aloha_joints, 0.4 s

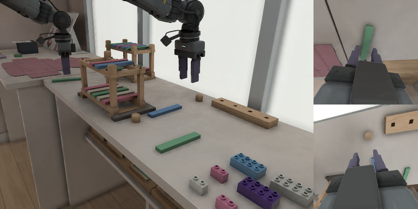R joints 6 -8 -14 73 29 -75 -14, 459 -137 91, 8 0 -100, 0 -100 0, 44. L joints -30 0 21 98 -29 -67 -6, 202 354 47, 0 0 -100, -25 -97 0, 38. Torso joints 697. Base. Camera -133 -715 308, 58 73 -36, 79 -61 2
[-0.517, 0.005, 0.374, 1.704, -0.499, -1.177, -0.113, 0.41, 0.102, -0.132, -0.238, 1.281, 0.499, -1.304, -0.238, 0.47, 0.697, 0.000, 0.000, 0.000]

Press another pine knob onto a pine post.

[-0.517, 0.005, 0.376, 1.703, -0.500, -1.178, -0.113, 0.41, 0.246, -0.168, -0.088, 0.992, 0.367, -1.127, -0.219, 0.47, 0.697, 0.000, 0.000, 0.000]
